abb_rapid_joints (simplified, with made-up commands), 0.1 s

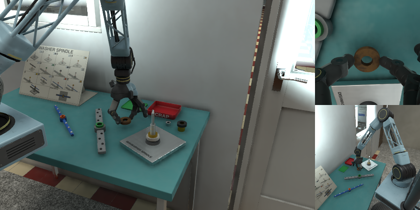R joints 33 41 34 121 -46 31 51, 605 -45 57, 0 0 -100, 97 -26 0, 46, tips 0 -37 175, 30 94 176, 0 33 178, -30 94 176. Torso joints 520. Camera -197 -794 669, 73 52 -45, 58 -81 1
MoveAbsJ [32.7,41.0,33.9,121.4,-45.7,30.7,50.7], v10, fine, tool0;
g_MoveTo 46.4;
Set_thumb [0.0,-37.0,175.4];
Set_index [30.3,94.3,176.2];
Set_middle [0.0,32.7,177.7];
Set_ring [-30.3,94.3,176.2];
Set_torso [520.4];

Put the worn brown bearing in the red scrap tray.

MoveAbsJ [33.2,42.8,35.2,115.4,-42.8,35.1,51.1], v300, fine, tool0;
g_MoveTo 31.8;
Set_thumb [0.0,-25.4,172.7];
Set_index [30.3,94.2,176.0];
Set_middle [0.0,15.5,173.0];
Set_ring [-30.3,95.1,176.1];
